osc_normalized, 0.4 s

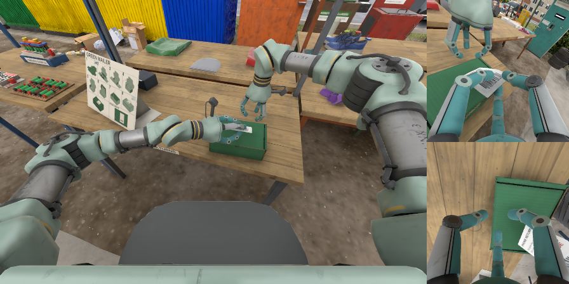R 627 -173 941, 5 -2 -100, -80 59 -5, 42, tips 0 -29 146, 25 14 147, -26 15 147. L 495 -93 987, 33 -90 -27, -52 -42 75, 18, tips 0 17 147, 15 -8 147, -15 -8 147. Base. Head 0 50. Camera 104 0 1378, 64 0 -77, 0 -100 0

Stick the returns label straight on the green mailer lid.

[-0.004, -0.025, 0.018, 0.018, 0.032, -0.095, 0.41, 0.000, 0.000, 0.000, 0.000, 0.000, 0.000, 0.000, 0.000, 0.000, 0.230, -0.136, -0.076, 0.008, 0.004, 0.005, 0.75, 0.000, 0.000, 0.000, 0.000, 0.000, 0.000, 0.000, 0.000, 0.000, 0.000, 0.000, 0.000, 0.000, 0.000]
